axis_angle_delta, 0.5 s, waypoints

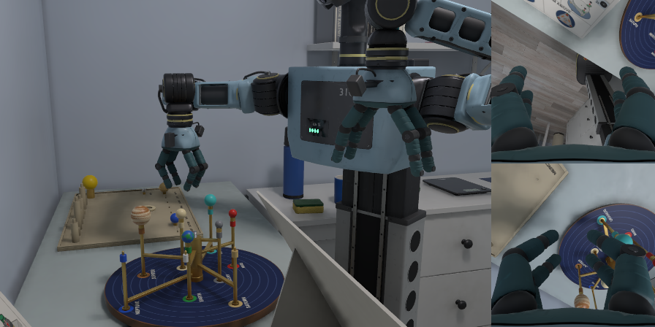R 356 -258 175, 0 1 -100, -32 95 1, 34, tips 19 -25 131, 19 25 131, -19 25 131, -19 -25 131. L 372 262 307, 0 0 -100, 0 -100 0, 112, tips 19 66 131, 19 -66 131, -19 -66 131, -19 66 131. Base. Camera 1007 615 448, -69 -70 -21, -71 70 0

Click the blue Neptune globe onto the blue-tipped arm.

right position: -6.7 -15.9 -10.8; rotation: -0.02 0.01 -1.00 38.4; gripper: 3.5; thumb: 0.0 0.0 0.0; index: 0.0 0.0 0.0; middle: 0.0 0.1 0.0; ring: 0.0 0.0 0.0
left position: 0.0 0.0 0.0; rotation: 0.98 0.20 -0.04 0.1
base: 0.0 0.0 0.0
